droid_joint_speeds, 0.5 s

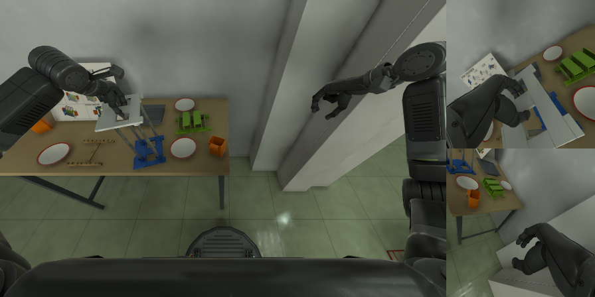R joints 47 51 -10 101 73 -96 -11, 481 -337 294, 0 0 -100, 82 58 0, 30, tips 15 24 124, 23 69 125, 7 69 125, -10 40 66, -21 39 60. L joints 70 64 -55 102 56 -82 48, 527 377 270, 0 0 -100, -96 -27 -1, 34, tips 16 -21 124, 23 -71 125, 5 -70 125, -10 -43 56, -22 -41 51. Torso joints 307. Base. Head 0 52. Camera 82 0 629, 59 0 -81, 0 -100 0

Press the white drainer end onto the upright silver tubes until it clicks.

[0.00, 0.00, 0.00, 0.00, 0.00, 0.00, 0.00, 0.68, 0.000, 0.000, 0.000, 0.000, 0.000, 0.000, 0.000, 0.000, 0.000, 0.000, 0.000, 0.000, 0.000, 0.000, 0.000, -0.02, 0.00, 0.00, 0.00, -0.01, 0.02, 0.01, 0.80, 0.000, 0.000, 0.000, 0.000, 0.000, 0.000, -0.001, -0.002, 0.002, 0.000, 0.000, 0.000, 0.000, 0.000, 0.000, 0.000, 0.000, 0.000, 0.000, 0.00, 0.00]
